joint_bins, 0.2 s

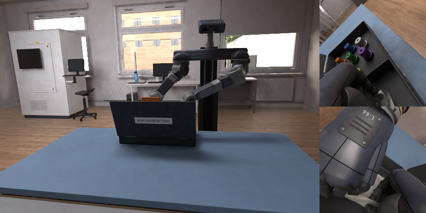R joints 38 55 -53 52 78 -95 -86, 529 -237 35, -8 0 -100, -1 100 0, 0, tips 16 40 123, 16 57 124, 6 44 65, -10 42 58, -22 42 52. L joints -17 81 -111 54 110 -33 -28, 436 -243 35, 5 1 -100, -1 100 1, 0, tips 16 -40 123, 16 -55 124, 7 -43 65, -10 -43 57, -22 -42 53. Torso joints 579. Base. Camera 1700 -75 470, -96 -18 -21, -18 98 -3

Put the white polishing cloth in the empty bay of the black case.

128 128 128 128 128 128 128 26 127 121 129 127 134 129 128 127 131 128 128 129 128 127 129 128 128 128 128 128 128 128 25 128 135 129 127 122 129 128 128 130 128 129 130 128 129 129 128 128 128 128
